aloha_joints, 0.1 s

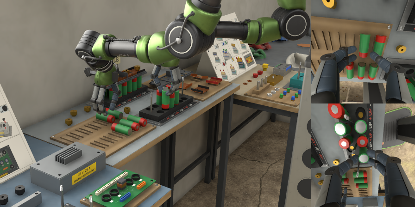R joints -33 -14 108 -29 -65 -133, 396 -78 948, 0 -1 -100, -99 16 0, 17, tips 0 -18 145, 12 16 147, -12 16 146. L joints -9 16 67 40 -85 85, 540 74 907, 0 0 -100, -17 -98 0, 31, tips 0 24 145, 12 -24 146, -12 -23 146. Torso joints 816. Base. Camera -150 1258 1463, 37 -85 -37, -91 -41 2
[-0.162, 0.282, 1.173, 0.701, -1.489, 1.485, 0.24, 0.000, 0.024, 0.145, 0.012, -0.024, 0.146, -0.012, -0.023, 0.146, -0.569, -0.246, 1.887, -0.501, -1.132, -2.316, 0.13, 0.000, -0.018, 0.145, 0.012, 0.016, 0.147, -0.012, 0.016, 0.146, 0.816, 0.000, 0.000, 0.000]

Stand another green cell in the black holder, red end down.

[-0.163, 0.291, 1.147, 0.702, -1.476, 1.475, 0.24, 0.000, 0.025, 0.145, 0.012, -0.024, 0.146, -0.012, -0.023, 0.146, -0.565, -0.246, 1.880, -0.501, -1.123, -2.316, 0.02, 0.000, -0.006, 0.141, 0.012, 0.006, 0.143, -0.012, 0.006, 0.143, 0.816, 0.000, 0.000, 0.000]
